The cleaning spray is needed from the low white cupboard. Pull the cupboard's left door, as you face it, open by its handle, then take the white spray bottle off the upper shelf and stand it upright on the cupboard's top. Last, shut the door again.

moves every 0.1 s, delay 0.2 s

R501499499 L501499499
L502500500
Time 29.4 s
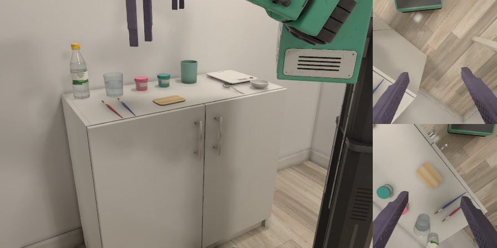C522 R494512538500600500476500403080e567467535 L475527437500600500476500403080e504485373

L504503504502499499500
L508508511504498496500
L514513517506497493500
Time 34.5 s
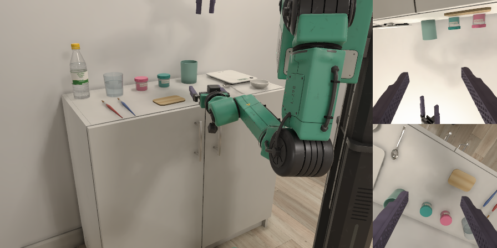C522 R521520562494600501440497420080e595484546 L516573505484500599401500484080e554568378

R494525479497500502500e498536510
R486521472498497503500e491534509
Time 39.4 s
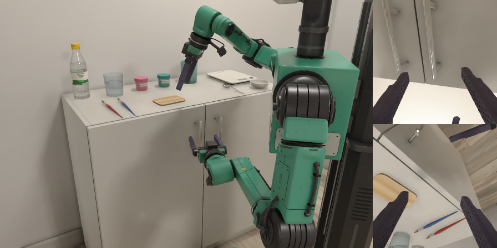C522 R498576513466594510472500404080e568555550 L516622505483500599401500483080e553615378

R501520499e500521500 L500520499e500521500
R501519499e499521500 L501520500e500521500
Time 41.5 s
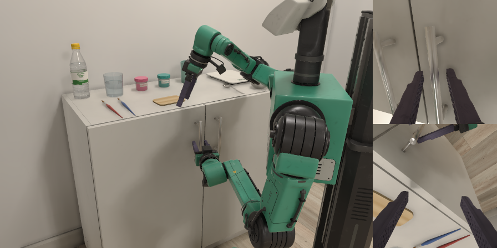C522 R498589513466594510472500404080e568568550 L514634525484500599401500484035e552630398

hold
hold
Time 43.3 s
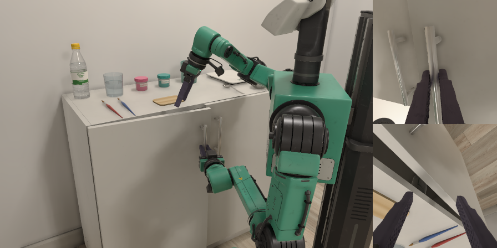C522 R495589510463592511471500404066e564569549 L520634511486500599401500486012e555630383

R490506490501504504500 L510498446501502500500
R491508491501505504500 L506499446500502500500
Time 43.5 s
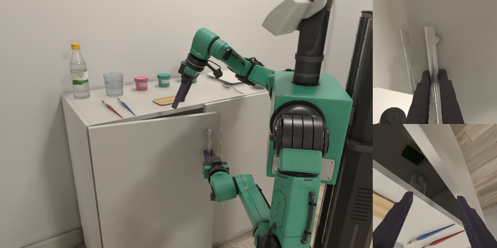C522 R492590508461591513469501405066e561570548 L522634499488500599401500488012e554626370

R491508491501505504500 L504499446500502500500
R492510490501505504500e490501495 L500499446500502500500
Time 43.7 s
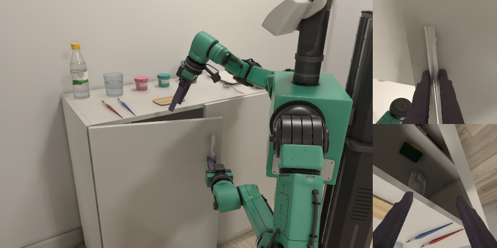C522 R490592506459590515466500406066e559571547 L524634487490500600400500490012e552620358

R492511491502506503500e492497497 L498499446501502500500
R493512492502508503500 L494499446500502500500
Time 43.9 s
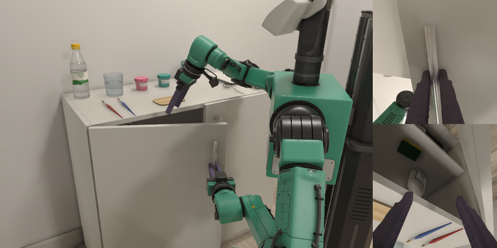C522 R488594504457589518462500408066e557572546 L524634475492500600400500492012e549611348

R494514494501508503500 L491499447500503500500
R494516494501508504500 L488499448500503500500
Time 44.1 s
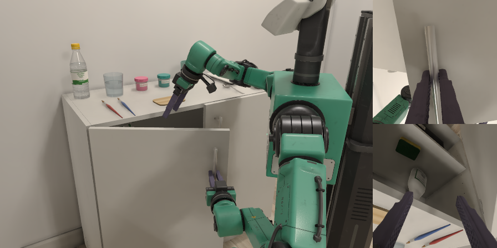C522 R486597502457587522457501410066e554571545 L523634463494500600400500494012e545600340

R493517495502508504500 L486499449500502500500
R493519495503508505500 L482499449500501500500
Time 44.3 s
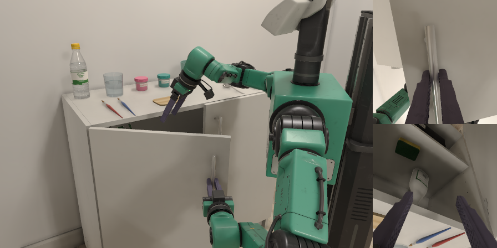C522 R484601501456586525451500413066e552573544 L520634452497500600400500497012e543590336

R493521496504508506500 L479499449500502500500
R493523497504508506500 L476499451500502500500
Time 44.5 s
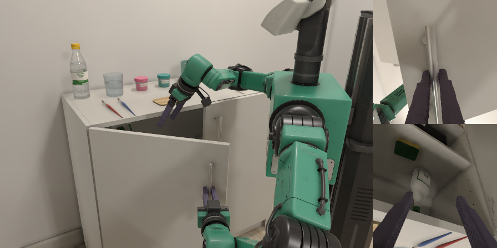C522 R482605500455584529446500416066e550575542 L516634441498500600400500498012e542582334

R492524498505508507500 L474499453500502500500
R492526499506507508500 L471500454500502500500
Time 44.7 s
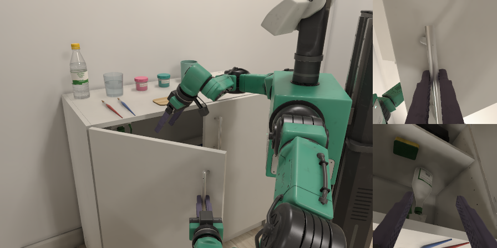C522 R481610500453581535441500419066e548578540 L511634430500500600400500500012e541578333

R491527500507507508500e491512490 L468500455500502500500
R491529501508506509500e491512489 L465500457500502500500
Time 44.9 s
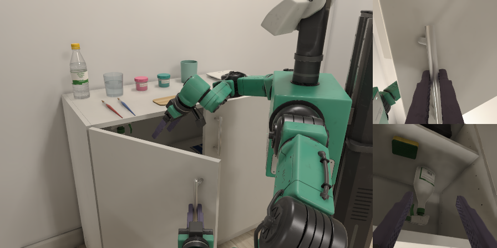C522 R478616500451577541436500423066e546581538 L504634420502500600400500502012e541577333

R491530501508506509500e492516488 L464500460500502500500
R492528501508505509500e492515487 L466500466500501500500
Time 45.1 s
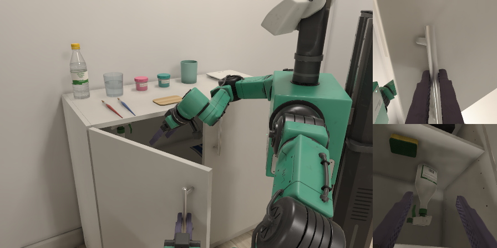C522 R476622500448571548432501426066e544584535 L497634411505500600400500505012e540579334

R494522501507504508500 L472500473500500500500
R497512501 L484500484
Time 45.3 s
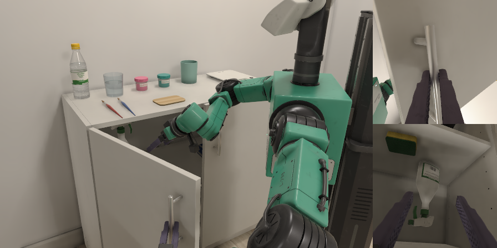C522 R474629500446565554429501429066e542587532 L489634404507500600400500507012e538584335

hold
hold
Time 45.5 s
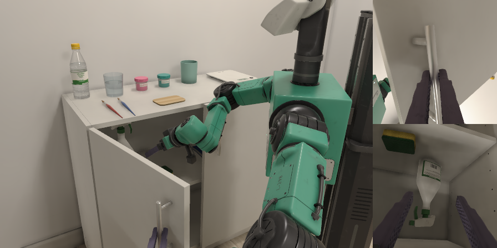C522 R473632500445561557428500431066e541589531 L485634401507500600400500507012e537587337

hold
hold
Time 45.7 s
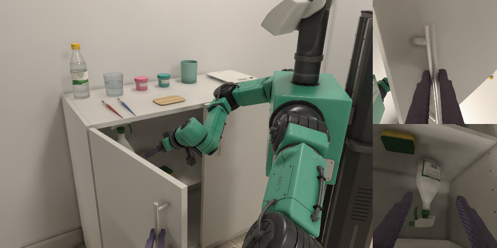C522 R473632500445561557428500430066e541589531 L485634401507500600400500507012e537587337

hold
R501499501 L501500497
hold
R500499501
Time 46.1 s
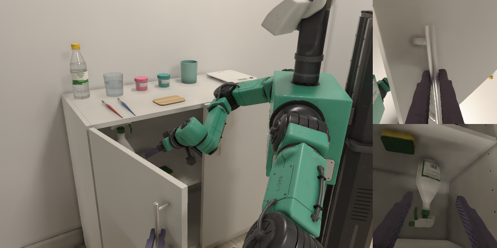C522 R473632500445561557428500430066e541589531 L485634401507500600400500507012e537587337

hold
R501499500
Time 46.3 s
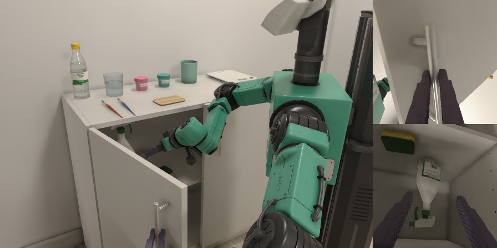C522 R473632501445561557428500430066e541589531 L485634401507500600400500507012e537587337

hold
R493496502502503502500
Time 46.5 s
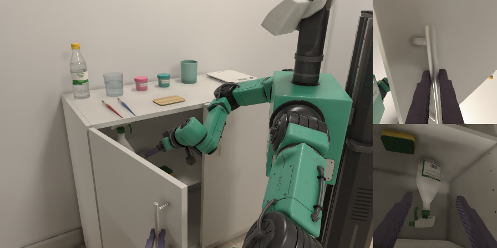C522 R473632501445561557428500430066e541589531 L485634401507500600400500507012e537587337

R477491506505508504500
R465488510507511506500
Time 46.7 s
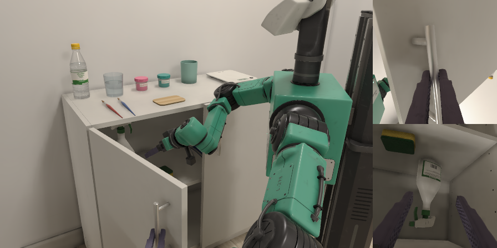C522 R472632501445560558427500432066e540589530 L485634401507500600400500507012e537587337

R462488513509512507500e477496472
R463491519511511508500e480497472
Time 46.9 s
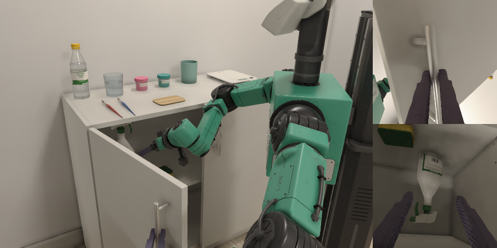C522 R464630503448555566422501438066e536589525 L485634401507500600400500507012e537587337

R467495524512510509500e485499474 L501500498500500500500
R474501531513507509500
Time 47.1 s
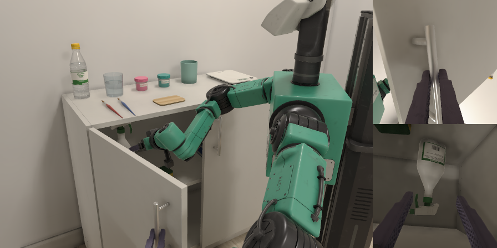C522 R456628507452546574416501445066e531588518 L485634401507500600400500507012e537587337

R482508537514504509500
R487515542514501508500
